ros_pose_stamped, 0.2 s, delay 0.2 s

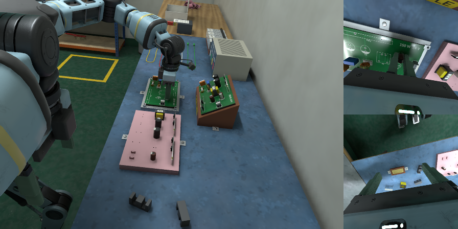R 317 -181 221, 0 0 -100, 0 100 0, 110. L 488 417 18, 0 0 -100, -1 -100 0, 15. Base. Camera 499 -446 545, 2 81 -59, 99 5 9
right_pose: {position: {x: 0.3173, y: -0.1809, z: 0.2209}, orientation: {x: 0.000, y: 1.000, z: 0.000, w: 0.000}}
right_gripper: {position: 0.1100}
left_pose: {position: {x: 0.4883, y: 0.4167, z: 0.0184}, orientation: {x: 1.000, y: -0.003, z: -0.001, w: 0.001}}
left_gripper: {position: 0.0147}
base: {forward: 0.0000, left: 0.0000, turn_left: 0.000}

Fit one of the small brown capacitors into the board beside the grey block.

right_pose: {position: {x: 0.3174, y: -0.1809, z: 0.2209}, orientation: {x: 0.000, y: 1.000, z: 0.000, w: 0.000}}
left_pose: {position: {x: 0.4885, y: 0.4167, z: 0.0175}, orientation: {x: 1.000, y: -0.003, z: 0.000, w: 0.001}}
left_gripper: {position: 0.0247}
base: {forward: -0.0001, left: 0.0002, turn_left: 0.000}
